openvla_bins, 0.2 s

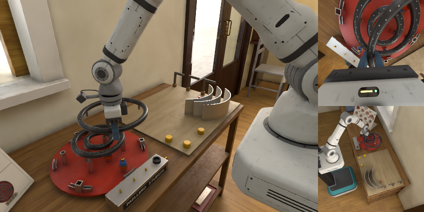R -146 96 681, 1 89 45, -24 -43 87, 20. Base. Camera 535, 0 -89 -46

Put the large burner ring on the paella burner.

138 137 111 128 79 102 0 128 128 128
